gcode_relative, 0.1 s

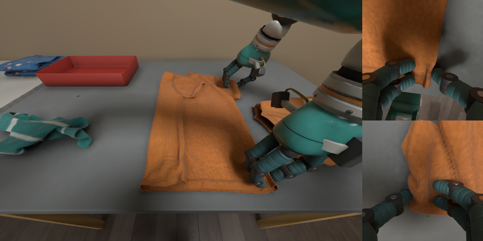R 613 -199 821, 32 15 -94, -1 99 15, 26, tips 0 -22 145, 12 21 146, -12 21 146. L 274 -159 819, -9 9 -99, 2 -100 -9, 20, tips 0 20 146, 12 -17 147, -12 -17 147. Base. Head 0 45. Camera 189 0 1045, 71 0 -71, 0 -100 0

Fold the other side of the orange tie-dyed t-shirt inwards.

T1 G91 G1 X-0.3 Y1.0 Z0.1 A0.0 B0.0 C0.0 S18.8
T1 M100 (thumb) 0.0 1.9 -0.2
T1 M100 (index) 0.0 -1.0 0.0
T1 M100 (middle) 0.0 -1.1 0.0
T2 G91 G1 X-0.2 Y1.2 Z0.4 A0.0 B0.0 C0.0 S10.8
T2 M100 (thumb) 0.0 -2.3 0.1
T2 M100 (index) 0.0 1.3 0.0
T2 M100 (middle) 0.0 2.1 0.0
